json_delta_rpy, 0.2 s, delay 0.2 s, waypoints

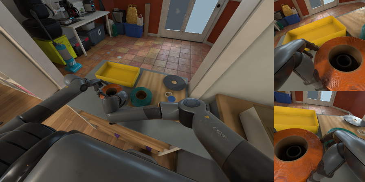R 434 269 887, 18 40 -90, 90 -43 0, 68, tips 17 -13 122, 29 101 125, 6 44 75, -13 40 67. L 459 412 895, 3 -33 -95, -99 -12 1, 66, tips 6 7 122, 29 -107 123, 6 -44 65, -13 -42 58. Base. Camera 123 26 1437, 59 20 -78, 32 -95 0

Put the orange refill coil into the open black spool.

{"right": {"position": {"x": -2.5, "y": 9.0, "z": -16.3}, "rotation": {"roll": 3.2, "pitch": 0.2, "yaw": 1.9}, "grip": 0.56, "thumb": {"thumb_x": 9.0, "thumb_y": 8.7, "thumb_z": 2.2}, "index": {"index_x": -2.9, "index_y": -23.8, "index_z": 2.8}, "middle": {"middle_x": 0.0, "middle_y": 0.5, "middle_z": 0.5}, "ring": {"ring_x": 0.1, "ring_y": 0.2, "ring_z": 0.4}}, "left": {"position": {"x": -1.9, "y": -12.4, "z": -22.4}, "rotation": {"roll": 2.3, "pitch": -0.1, "yaw": -1.8}, "grip": 0.55, "thumb": {"thumb_x": 11.0, "thumb_y": -5.2, "thumb_z": 2.9}, "index": {"index_x": -1.0, "index_y": 14.7, "index_z": 4.1}, "middle": {"middle_x": 0.0, "middle_y": -0.6, "middle_z": -1.5}, "ring": {"ring_x": 0.0, "ring_y": -0.6, "ring_z": -0.9}}}
